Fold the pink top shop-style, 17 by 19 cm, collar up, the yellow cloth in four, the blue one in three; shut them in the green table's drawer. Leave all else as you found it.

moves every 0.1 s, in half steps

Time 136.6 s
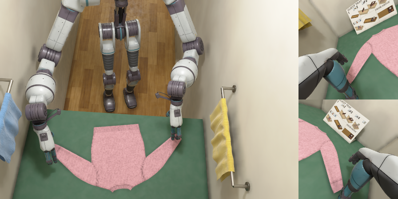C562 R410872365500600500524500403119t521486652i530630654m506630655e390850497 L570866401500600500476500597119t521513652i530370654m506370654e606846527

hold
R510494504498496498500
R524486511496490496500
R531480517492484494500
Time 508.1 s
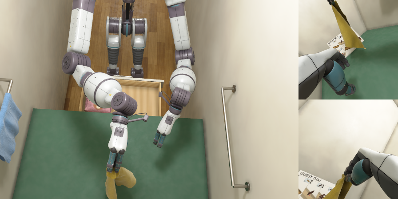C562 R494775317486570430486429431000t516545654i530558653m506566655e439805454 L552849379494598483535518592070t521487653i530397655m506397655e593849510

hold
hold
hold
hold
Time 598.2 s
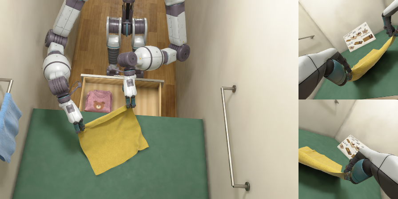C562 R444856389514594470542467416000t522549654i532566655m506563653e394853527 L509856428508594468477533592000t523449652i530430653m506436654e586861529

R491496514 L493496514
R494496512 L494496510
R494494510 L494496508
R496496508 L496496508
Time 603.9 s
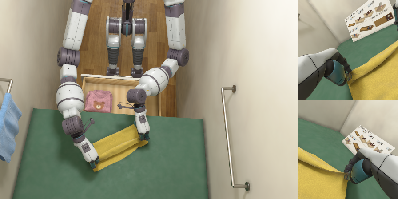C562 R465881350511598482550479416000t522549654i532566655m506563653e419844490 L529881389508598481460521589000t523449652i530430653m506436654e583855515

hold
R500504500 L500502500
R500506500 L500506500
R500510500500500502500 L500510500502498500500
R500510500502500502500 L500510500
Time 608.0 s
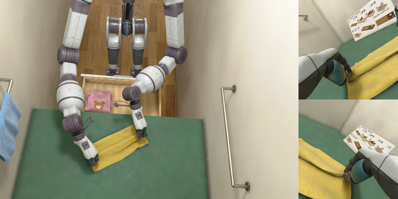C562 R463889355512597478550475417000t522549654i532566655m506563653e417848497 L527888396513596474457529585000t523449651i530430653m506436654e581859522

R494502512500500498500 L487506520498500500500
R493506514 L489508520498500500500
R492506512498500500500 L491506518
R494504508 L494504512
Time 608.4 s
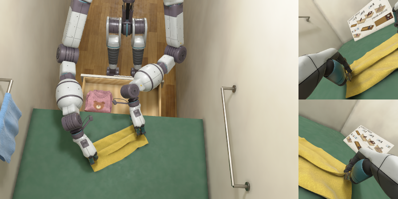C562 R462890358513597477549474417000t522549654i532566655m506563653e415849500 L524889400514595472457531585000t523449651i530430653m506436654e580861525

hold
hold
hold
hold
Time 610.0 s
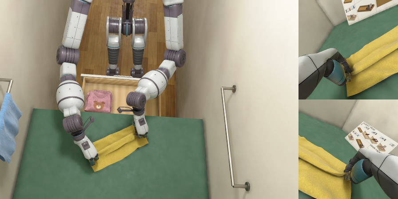C562 R462889357509598484550482415000t522549654i532566655m506563653e417847495 L525891399495600508449491586000t523449651i530430653m506436653e578855512

hold
hold
hold
hold
R500498496
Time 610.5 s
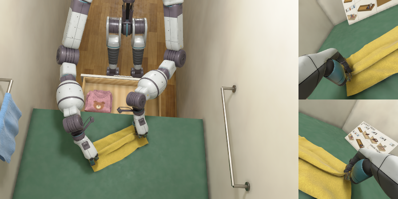C562 R462889357509598485550482415000t522549654i532566655m506563653e417847496 L525891399495600508449490585000t523449651i530430653m506436653e578855512

hold
hold
hold
R502500496 L500506498t501483493i499510496m500504497
R504500492502500500500 Lt499497498i499501499m500495500
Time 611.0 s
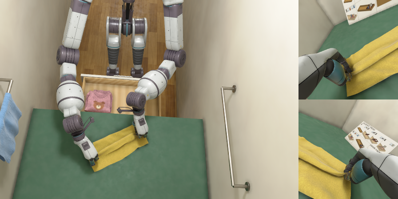C562 R463889356509598485550482415000t522549654i532566655m506563653e417847495 L525891399495600508449490585000t523449651i530430653m506435653e578855512

R504500490502500502500 L502506496t499512501i499490501m500487500
R504498490502500502500 L502504494500500500500t498518502i500487501m500483501
R504498490 L504502494t499520502i500486502m500484501
R506500490502500502500 L504502494i500488502m500487502
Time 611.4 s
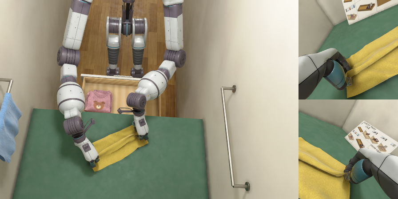C562 R463889354508599486550484415000t522549654i532566655m506563653e418845492 L526891398495599509449490585028t521467653i530418654m506419653e578855511

R506504490504500502500 L504502494t500504500i500492501m500490501
R506502488 L504502492t500499500
R507500486502500502500 L504504492m500495501
R509502486504500502500 L504502492i500499501m500498502
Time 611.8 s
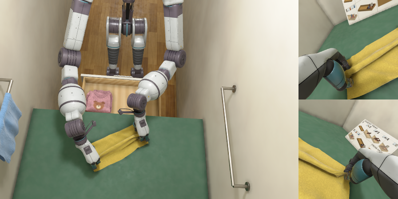C562 R465889352507599488551486415000t522549654i532566655m506563653e420843489 L526891397495599509449490585034t521468653i530414654m506413654e578855511

R509502486 L504502492m500499502
R507502486504500502500 L504504492i500501500m500500501
R507500486 L504504492m500500501
R507500486502500502500 L504504492i500501500
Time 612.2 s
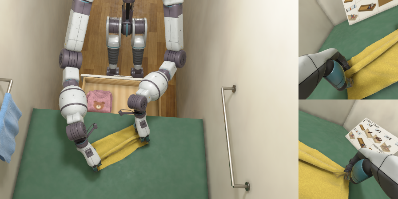C562 R466889349506599491551489415000t522549654i532566655m506563653e423841485 L527891396495600508449490585033t522467653i530415655m506414655e578854510

R506504490502500502500 L504504492t500497500i500504500m500501500
R506500488502500502500 L506502492t500493499i500506499m500501500
R504502490 L506502490t501492498i500506498m500502499
R504502490502500502500 L506502490t500495499i500504499
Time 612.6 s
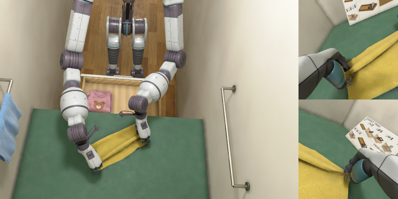C562 R467890347504600492551491414000t522549654i532566655m506563653e425839482 L528892394495599509449490585021t522461652i530422653m506418653e578854509

R502502492 L504500492t500499500i500501500
R504500494502500500500 L504500492t500503501i500499501m500499501
R502500498 Li500498501
hold
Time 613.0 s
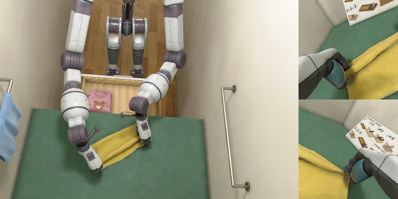C562 R468889346504600493551492414000t522549654i532566655m506563653e426837480 L529891393495600508449490585022t522462652i530421654m506418654e578853508

R500502500
Lt499501500
hold
Lt500501500
hold
R500504502
hold
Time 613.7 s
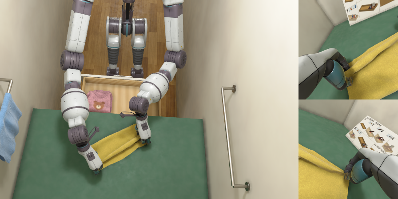C562 R468890346504600493551492414000t522549654i532566655m506563653e426837481 L529891393495600508449490585024t522464652i530421654m506418654e578853508

Lt500501500
hold
hold
L500488500
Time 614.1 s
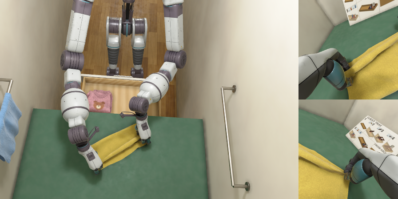C562 R468890346504600493551492414000t522549654i532566655m506563653e426838481 L529891393495600508449490585025t522465652i530421654m506418654e578853508

L500474498
L500466496
L500468498
L502476496502504500500t500503500i500496500m500499500
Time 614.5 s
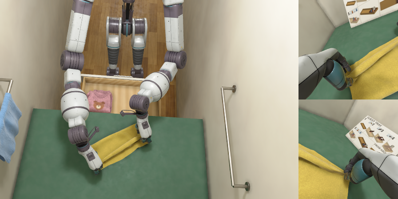C562 R468890346504600493551492414000t522549654i532566655m506563653e426838481 L529884392495600508449490586025t522465652i530420654m506418654e578852507

L504478490502506500500
L509480482502508500500t500502501e515484481
L511480476502510502500
L515482467502510502500
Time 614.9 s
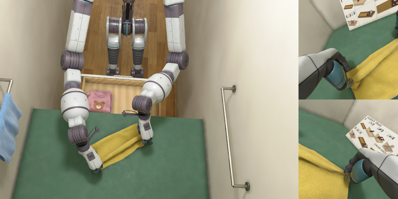C562 R468890346504600493551492414000t522549654i532566655m506563653e426838481 L531880389495599510454489588030t521467653i530417654m506417654e581849503

L516484461502508502500
L518486455502508500500
L520490453500508500500
L518492453500508502500
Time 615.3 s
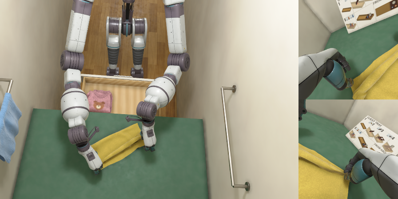C562 R468890346504600493551492414000t522549654i532566655m506563653e426838481 L535877378495599512461487591030t521467653i530417654m506417654e581844496

L518496457500506502500
L518496459500506500500
L516498463500506500500
L509498476
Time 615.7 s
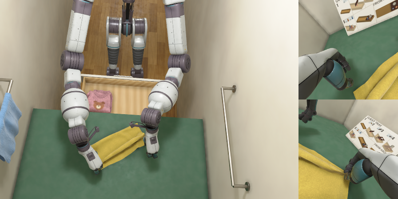C562 R468890346504600493551492414000t522549654i532566655m506563653e426838481 L539877370495599513465486593030t521467653i530416654m506417654e581840490

L502500492
hold
hold
L495498514494498498500t500501500m500499500
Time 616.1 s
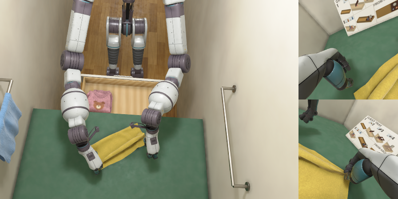C562 R468890346504600493551492414000t522549654i532566655m506563653e426838481 L539876370495599512465487593030t521467653i530416654m506417654e581839490

L489496526490498496500t500505500i500496500m500496500
L485494533486498493500t500508500i500492500m500492500
L485492533484496493500t500509500i500491500m500491500e515520533
L485494535484496493500
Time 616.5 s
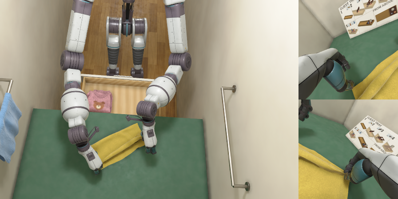C562 R468890346504600493551492414000t522549654i532566655m506563653e426838481 L536875376500600501462499593047t521475653i530408654m506408654e583844497

L484496537482496491500
L482500539482496491500
L482500537480494491500
L482500537478494491500
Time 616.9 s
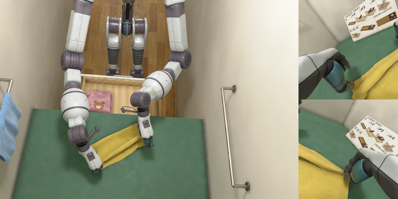C562 R468890346504600493551492414000t522549654i532566655m506563653e426837481 L532874384506599486459515590050t521477653i530407654m506407654e585849505

L482500537478494489500
L483502533478496489500
L485504529480496491500
L487510525486496493500e503512522
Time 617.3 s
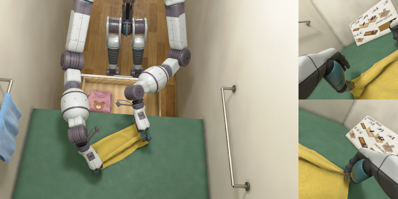C562 R468890346504600493551492414000t522549654i532566655m506563653e426837481 L529875390514595472458532585050t521477653i530407654m506407654e585854514

L487514520490498496500
L491528514
L491542514
L494546512
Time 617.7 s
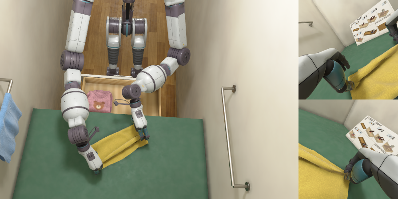C562 R468890346504600493551492414000t522549654i532566655m506563653e426838481 L527881393515594469458535584050t521477653i530407654m506407654e585856517

L494542508
L498530504
L500516502
L500508500
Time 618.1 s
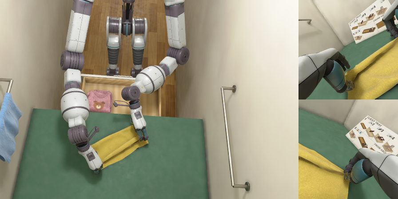C562 R468890346504600493551492414000t522549654i532566655m506563653e426838481 L527886394515594469458535584050t521477653i530407654m506407654e584858520

L500510500
L500510500
L500510498
L500510498e502498496
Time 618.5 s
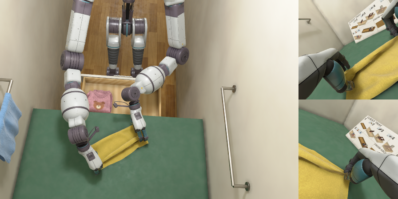C562 R468890346504600493551492414000t522549654i532566655m506563653e426838481 L527889394515594469458535584050t521477653i530407654m506407654e583858520

L500510500
hold
hold
hold
Lt501502500
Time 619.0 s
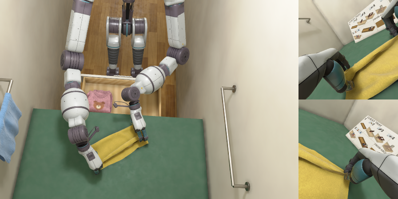C562 R468890346504600493551492414000t522549654i532566655m506563653e426838481 L526889394515594469458534584049t521476653i530407654m506407654e584858520

hold
L500506502
L498506506t501503500
L496504508
L494504510t501505501
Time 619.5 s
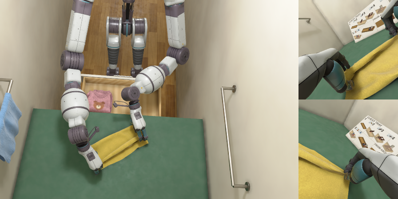C562 R468890346504600493551492414000t522549654i532566655m506563653e426838481 L526889395515594469458534584047t522474652i530407654m506407654e584858521

L492504512
L492504512t500506501
L492504512t500507501
L494504512t500508501
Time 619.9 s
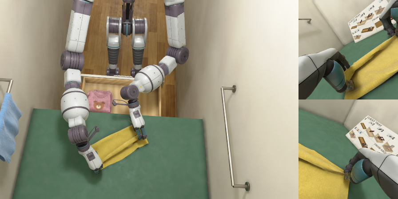C562 R468890346504600493551492414000t522549654i532566655m506563653e426838481 L525889397515594469458535584047t522474653i530407654m506407654e583859522

L493504514
L493506514t500508501
L493506514t500508501
L494506512
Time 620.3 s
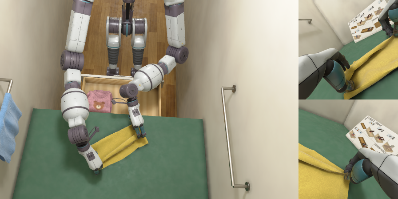C562 R468890346504600493551492414000t522549654i532566655m506563653e426838481 L523889400515594469458535584048t522475653i530407654m506407654e583859523

L492506512t500509501
L492506512
L493506514
L493506514t499510500
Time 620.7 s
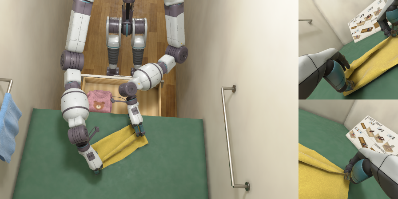C562 R468890346504600493551492414000t522549654i532566655m506563653e426838481 L522889401515594469458535584049t522476653i530407654m506407654e582860524

L494506510e502500502
hold
hold
Lt500508501
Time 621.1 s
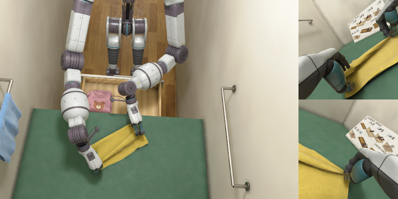C562 R468890346504600493551492414000t522549654i532566655m506563653e426838481 L521889403515594469458535584051t521478653i530407654m506407654e583860524

Lt500501500i500501500
Lt501495500i500503500m500502500
L500502502
L502492500
L502484498t500498500i500501500m500501500
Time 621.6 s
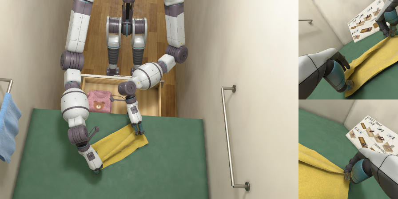C562 R468890346504600493551492414000t522549654i532566655m506563653e426838481 L521888403515594469458534584044t522473653i530410654m506408654e583860525

L502482500t500504500i500497500m500498500
L502484500
L502484498
L504486496502498500500
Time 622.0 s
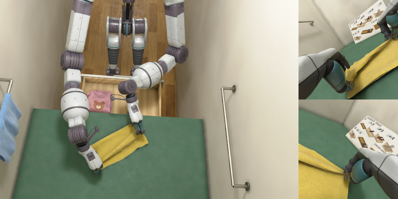C562 R468890346504600493551492414000t522549654i532566655m506563653e426838481 L522885403515594469458535584049t522476653i530407654m506407654e583860524

L504490496
L506494492504500502500
L510494488508500504500
L515494483510498504500
